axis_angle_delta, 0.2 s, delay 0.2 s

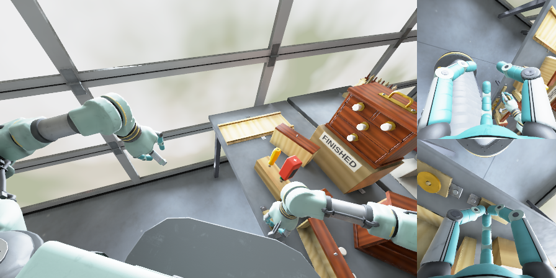R 357 -185 807, 0 -1 -100, 86 51 0, 5, tips 0 -11 146, 9 6 146, -9 5 146. L 405 269 1050, 28 -14 -95, 95 -8 29, 43, tips 0 30 147, 26 -15 147, -26 -15 147. Base. Head 13 47. Camera 103 19 1511, 66 16 -73, 23 -97 0

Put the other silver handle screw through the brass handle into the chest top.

right position: 0.0 0.0 2.0; gripper: 0.0; thumb: 0.0 0.3 -0.1; index: -0.4 -0.3 -0.2; middle: 0.4 -0.2 -0.2
left position: 0.0 0.0 0.0; gripper: 4.3; thumb: 0.0 0.0 0.0; index: 0.0 0.0 0.0; middle: 0.0 0.0 0.0
base: 0.0 0.0 0.0
